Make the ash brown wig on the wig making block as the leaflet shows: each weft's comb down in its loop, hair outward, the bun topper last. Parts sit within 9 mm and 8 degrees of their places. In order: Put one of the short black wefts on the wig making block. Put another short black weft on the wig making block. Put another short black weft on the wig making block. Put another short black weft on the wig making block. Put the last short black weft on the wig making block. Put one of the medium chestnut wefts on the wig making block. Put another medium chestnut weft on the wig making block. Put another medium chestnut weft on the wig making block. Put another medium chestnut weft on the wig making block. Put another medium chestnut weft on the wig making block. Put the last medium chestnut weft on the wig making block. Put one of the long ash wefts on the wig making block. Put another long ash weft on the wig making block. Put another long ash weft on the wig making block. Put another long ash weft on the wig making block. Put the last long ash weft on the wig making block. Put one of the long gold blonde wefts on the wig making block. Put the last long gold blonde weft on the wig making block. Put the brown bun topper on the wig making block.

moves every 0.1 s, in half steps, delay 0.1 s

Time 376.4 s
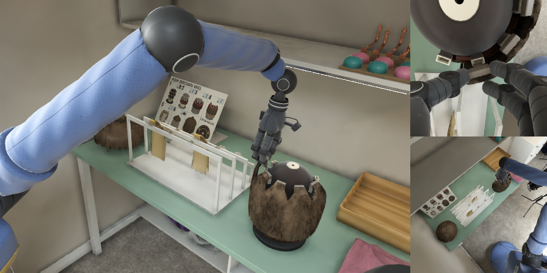C528 R559643479492600498437493423020t500477676i515523678m485516676e486534401

R498510498
R498510498
R498510498
R496510498
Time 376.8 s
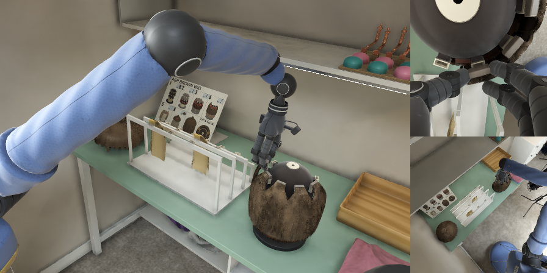C528 R559646479492600497437493423020t500477676i515523678m485516676e488536400

R496510498
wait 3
R496500500t500503499i500496499
Rt500501500i500499500
Rt500498500i500501500m500502500
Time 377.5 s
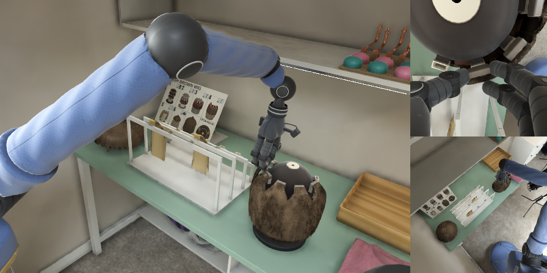C528 R559648479492600498437493423020t500477676i515523678m485516676e488537400

Rt500497500i500503500m500503500
Rt500496500i500504500m500505500
R498496498t500495500i500505500m500507501
Ri500503500m500508501
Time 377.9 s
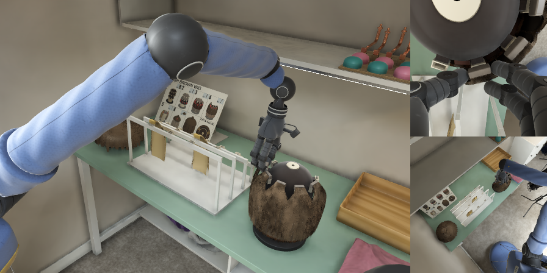C528 R559648479492600497437493423029t500473676i515527678m485521676e488537400

Ri500501500m500506501
R496490500m500504501
R496482500m500503501
R494472501
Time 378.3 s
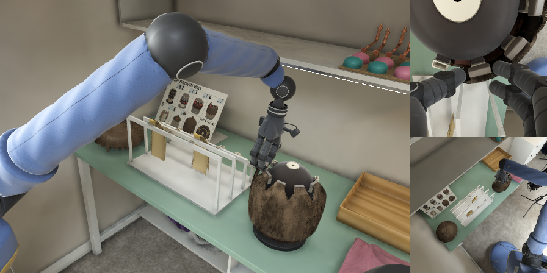C528 R559647479492600498437493423035t500471676i515528678m485527678e488536400

R490466503
R487462504
R485462504
R488470503
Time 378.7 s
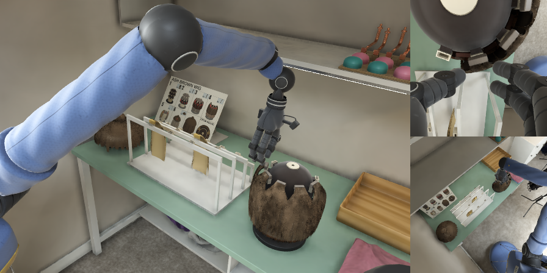C528 R557640480492600498437493423035t500471676i515528678m485528678e484532401

hold
hold
hold
hold
